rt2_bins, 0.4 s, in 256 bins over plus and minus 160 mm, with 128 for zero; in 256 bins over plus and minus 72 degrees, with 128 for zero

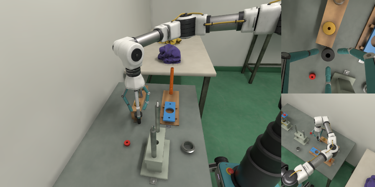R 621 -39 85, 0 0 -100, -97 25 0, 57, tips 0 -35 200, 30 17 200, -30 17 200. Base. Camera 489 481 560, 17 -80 -57, -98 -16 -7

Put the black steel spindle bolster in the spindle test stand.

0 128 128 120 128 128 128 172 128 128 128 128 128 128 128 128 128 128 128 128
